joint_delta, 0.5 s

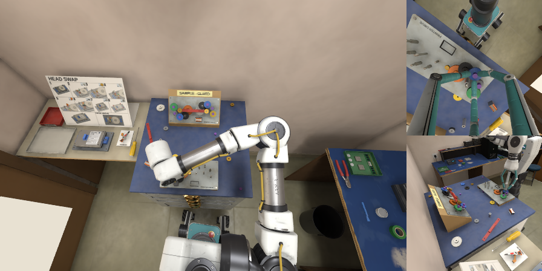R joints 114 0 -89 122 107 -81 21, 313 181 73, 0 0 -100, -18 98 0, 20, tips 0 -16 199, 14 8 200, -14 8 199. Torso joints 293. Base. Camera 113 6 905, 47 6 -88, 13 -99 0

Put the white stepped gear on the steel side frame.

R509501517492518488495501t500501500i500500500m500500500
